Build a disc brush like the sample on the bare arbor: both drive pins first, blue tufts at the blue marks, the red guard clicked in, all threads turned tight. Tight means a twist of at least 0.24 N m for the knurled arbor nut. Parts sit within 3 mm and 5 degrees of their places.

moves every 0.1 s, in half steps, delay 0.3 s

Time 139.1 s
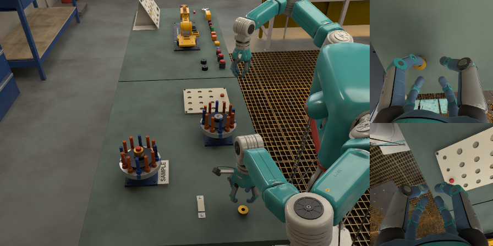C538 R559674564500600499457501590021t500483623i517500623m500517623r483500623e615609609 L545708417500600500430500571045t500529623i529500623m500471623r471500623e564643351

hold
hold
L502510500
L504522500
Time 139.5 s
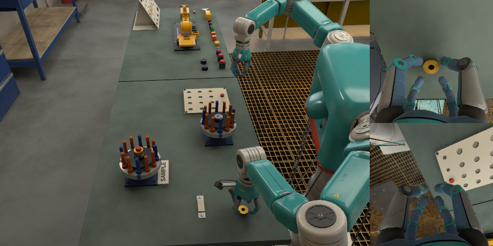C538 R559674565500600499457501590021t500483623i517500623m500517623r483500623e615609609 L545712412500600500426500568045t500529623i529500623m500471623r471500623e569643346

L504524500
L502520500
L500512500
hold
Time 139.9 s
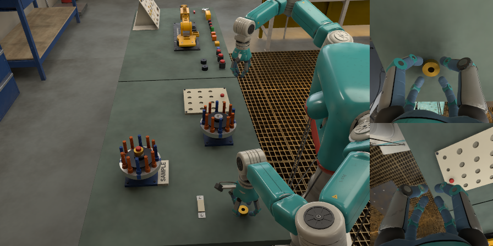C538 R559674565500600499457501590021t500483623i517500623m500517623r483500623e615609609 L546716412500600500426500568045t500529623i529500623m500471623r471500623e569645346

hold
Lt500495500i496500500m500504500r504500500
Lt500488500i489500500m500511500r511500500
Lt500494498i493500498m500507498r507500498
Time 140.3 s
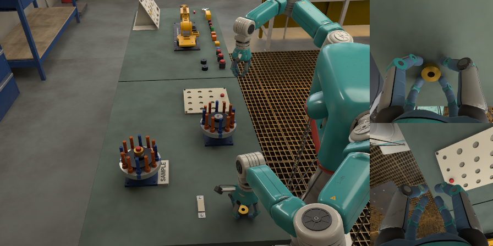C538 R559674565500600499457501590021t500483623i517500623m500517623r483500623e615609609 L546718412500600500426500568045t500529623i529500623m500471623r471500623e569646346

Lt500497500i498500500m500502500r502500500
Lt500498499i498500499m500502499r502500499
Lt500490497i488500496m500512496r512500496
Lt500484493i478500490m500522490r522500490
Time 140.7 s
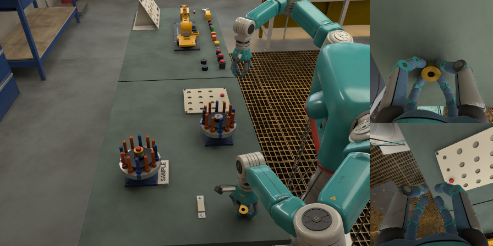C538 R559674565500600499457501590021t500483623i517500623m500517623r483500623e615609609 L546718412500600500426500568032t500522623i523500623m500477623r477500623e569646346

Lt500481490i474500486m500526486r525500486
L502494502r524500487
L500480512500496500500i476500487
L497464528500490500500t500483491
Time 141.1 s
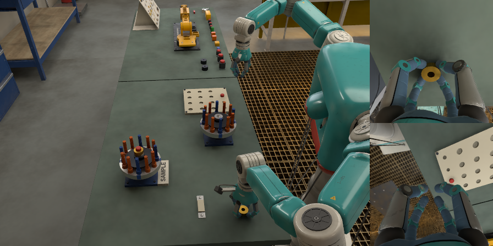C538 R559674565500600499457501590021t500483623i517500623m500517623r483500623e615609609 L546718412500600500426500568028t500520623i521500622m500479622r480500622e569646346

L494452558500482500500e461496539
L491448584500476500500e444502562
L488448596500472500500
L488450598500472500500
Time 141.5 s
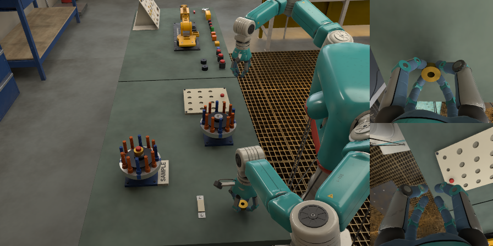C538 R559674564500600499457501590021t500483623i517500623m500517623r483500623e615609609 L545711419500600500421500562027t500519623i521500622m500479622r480500622e564646351

L488452598500472500500
L488452600502470500500
L488450600502470500500
L488452598500470500500
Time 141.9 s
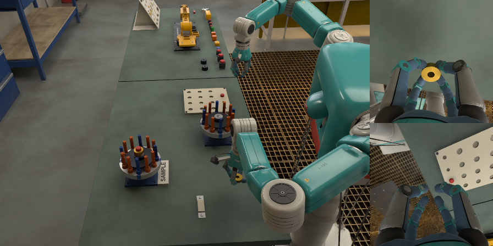C538 R559674565500600499457501590021t500483623i517500623m500517623r483500623e615609609 L542702437500600500411500546027t500519623i521500622m500479622r480500622e554647364

L488452598500470500500
L488452598500472502500
L490452598500472502500
L490452598502472500500
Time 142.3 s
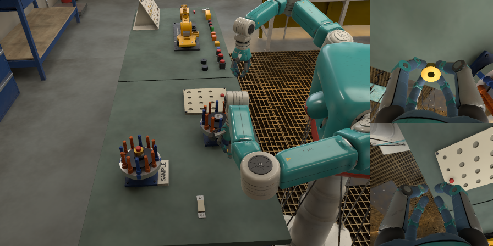C538 R559674565500600499457501590021t500483623i517500623m500517623r483500623e615609609 L538691462501600500402501522027t500519623i521500622m500479622r480500622e544644391

L488452598502470500500
L488452598500470500500
L488454598500470502500
L488464596502472502500
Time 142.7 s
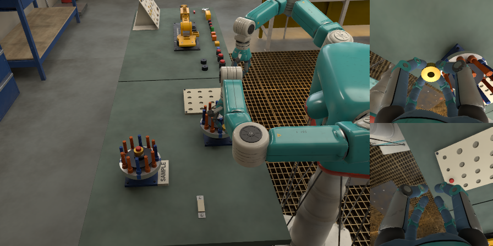C538 R559674565500600499457501590021t500483623i517500623m500517623r483500623e615609609 L535682481501600500400501503027t500519623i521500622m500479622r480500622e542640408

L491504584502476502500
L494542564500480502500
L495556534
L498548510502498500500
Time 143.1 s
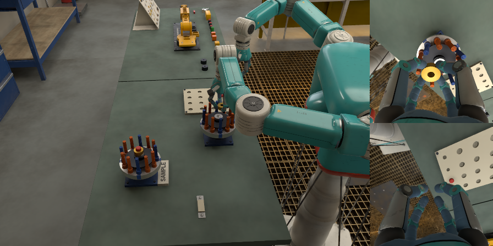C538 R559674565500600499457501590021t500483623i517500623m500517623r483500623e615609609 L532675503500600500402500481027t500519623i521500622m500479622r480500622e546632431

L500526500502500500500
L502506498
hold
hold
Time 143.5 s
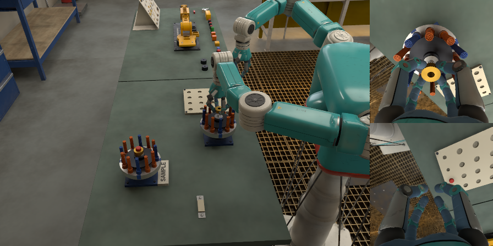C538 R559674565500600499457501590021t500483623i517500623m500517623r483500623e615609609 L531686509500600500403500474027t500519623i521500622m500479622r480500622e550636440

hold
hold
L500502498
L500506498
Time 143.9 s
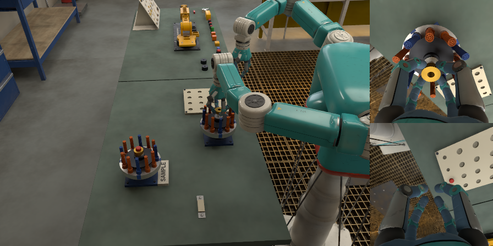C538 R559674565500600499457501590021t500483623i517500623m500517623r483500623e615609609 L531686509500600500403500474027t500519623i521500622m500479622r480500622e550637440

L500508498
L502506500500508500500
L502502500500546500500
L502498500500586500500
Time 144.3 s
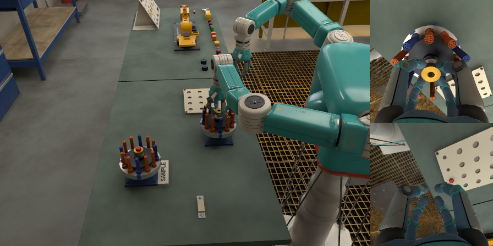C538 R559674565500600499457501590021t500483623i517500623m500517623r483500623e615609609 L531688509500600500403500474027t500519623i521500622m500479622r480500622e550637440

L502498500500604500500
L502498500498610500500
L502498500498610500500
L502498498500610500500
